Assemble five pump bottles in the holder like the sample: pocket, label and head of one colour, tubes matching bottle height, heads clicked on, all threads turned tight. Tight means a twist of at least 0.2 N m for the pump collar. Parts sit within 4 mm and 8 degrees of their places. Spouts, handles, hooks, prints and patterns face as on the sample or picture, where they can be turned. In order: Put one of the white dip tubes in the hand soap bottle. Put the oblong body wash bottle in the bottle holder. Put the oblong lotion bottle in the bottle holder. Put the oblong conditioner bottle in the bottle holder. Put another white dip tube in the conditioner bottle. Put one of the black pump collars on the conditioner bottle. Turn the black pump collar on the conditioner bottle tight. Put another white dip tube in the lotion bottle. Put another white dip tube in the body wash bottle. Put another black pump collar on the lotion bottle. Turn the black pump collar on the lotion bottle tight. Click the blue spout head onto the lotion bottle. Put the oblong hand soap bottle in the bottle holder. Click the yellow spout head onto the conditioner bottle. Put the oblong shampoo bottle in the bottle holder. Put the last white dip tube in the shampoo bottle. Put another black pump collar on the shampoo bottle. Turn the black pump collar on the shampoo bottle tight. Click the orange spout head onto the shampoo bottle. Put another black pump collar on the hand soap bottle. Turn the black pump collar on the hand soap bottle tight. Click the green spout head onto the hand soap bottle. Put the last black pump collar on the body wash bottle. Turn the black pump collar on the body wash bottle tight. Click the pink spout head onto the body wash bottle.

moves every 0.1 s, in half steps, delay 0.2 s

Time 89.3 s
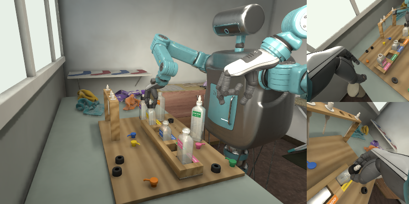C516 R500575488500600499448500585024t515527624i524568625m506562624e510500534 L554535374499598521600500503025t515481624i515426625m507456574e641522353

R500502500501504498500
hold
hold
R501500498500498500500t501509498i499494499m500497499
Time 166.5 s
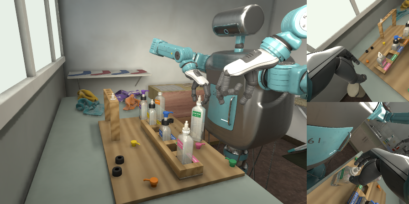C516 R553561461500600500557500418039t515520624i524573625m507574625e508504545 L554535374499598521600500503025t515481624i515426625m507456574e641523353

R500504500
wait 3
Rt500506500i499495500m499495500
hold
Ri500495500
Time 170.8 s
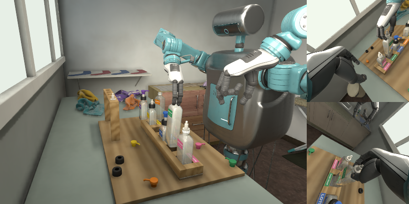C516 R522551424500600500499500400018t515530624i524563625m506562625e515494520 L554535374499598521600500503025t515481624i515426625m507456574e641523353

R497516503498496493500
R499516502499498496500
R502516501
R500516500
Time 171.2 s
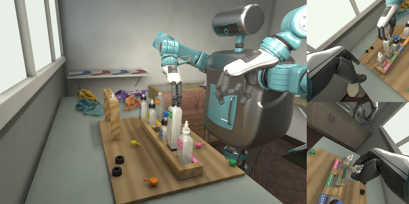C516 R522553425504600499501499400017t515530624i524563625m506562625e513497521 L554535374499598521600500503025t515481624i515426625m507456574e641523353

hold
R500504500
hold
hold
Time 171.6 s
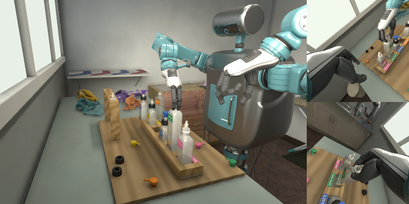C516 R522556425505600499501499400017t515530624i524563625m506562625e512499521 L554535374499598521600500503025t515481624i515426625m507456574e641523353

hold
R500508500
R500518500
R500524500
R500522500
R501520498t503519493i498487495m500493497
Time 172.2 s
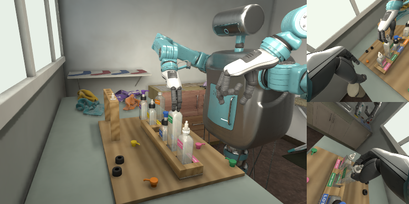C516 R522558425505600499501499400017t515530624i524563625m506562625e512500521 L554535374499598521600500503025t515481624i515426625m507456574e641523353

R500516500
R500508500
hold
hold
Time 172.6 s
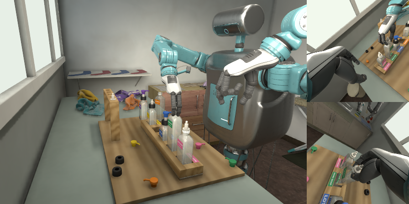C516 R522562425505600499501499400017t515530624i524563625m506562625e512502520 L554535374499598521600500503025t515481624i515426625m507456574e641523353

Rt501510497i499494498m500497499
Rt500500501i500500501m500499500
Rt500499500i500501500m500501500
Rt500499500i500501500m500502500
Rt500499499i500502499m500503499
Rt500498500i500503500m500503500
Rt500492500i500509500m500508501
Rt500493500m500508501
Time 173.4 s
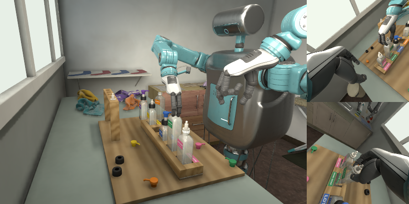C516 R522562425505600499501499400023t515527624i524565625m506565624e512502520 L554535374499598521600500503025t515481624i515426625m507456574e641523353

Ri499506500
hold
hold
hold
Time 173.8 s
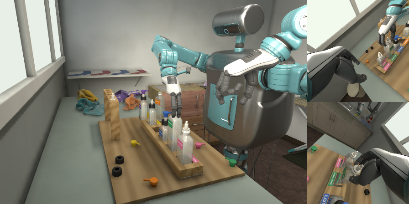C516 R522562425505600499501499400038t515520624i524573625m506573625e512502520 L554535374499598521600500503025t515481624i515426625m507456574e641523353

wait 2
R500492500
R500480500
R497460501500502500500
R495436502499504502500e513464506
R475440510499510502500
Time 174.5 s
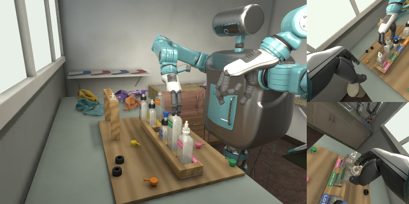C516 R522559425505600499501499400038t515520624i524574625m506573625e512501521 L554535374499598521600500503025t515481624i515426625m507456574e641523353

R444474527501514503500
R419514538502516501500
R414540540502516501500
R422556536501516503500
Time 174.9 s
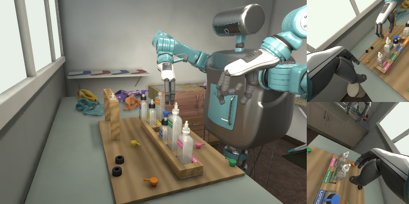C516 R514551429503600499493499400038t515520624i524574625m506573625e513496524 L554535374499598521600500503025t515481624i515426625m507456574e641522353

R432568531501514503500e488526523
R440578528501514503500
R445584525501514503500
R447588524501514503500
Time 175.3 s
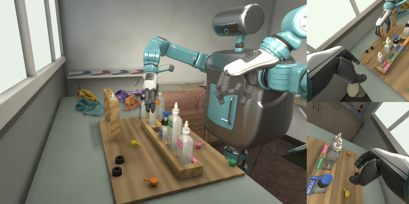C516 R499563436503600499482500402038t515520624i524574625m506573625e509502530 L554535374499598521600500503025t515481624i515426625m507456574e641522353

R450588523501514503500
R455586520501514503500e493536502
R457582519499514502500e494534494
R465568515499510502500
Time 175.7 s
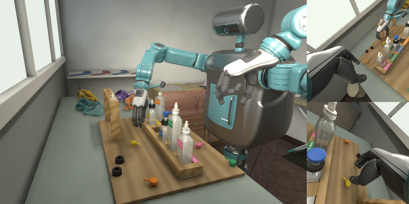C516 R488581441501600500472500404038t515520624i524574625m506573625e507511532 L554535374499598521600500503025t515481624i515426625m507456574e641522353

R475546512501508503500
R487526506
R495510502
hold
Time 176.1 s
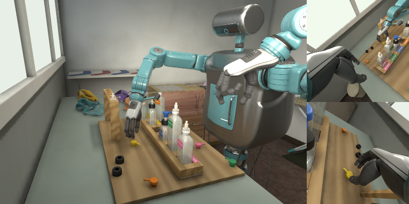C516 R481594444500600500465500406038t515520624i524574625m506573625e506518531 L554535374499598521600500503025t515481624i515426625m507456574e641522353

hold
hold
R501508498
R501518498
R500532500
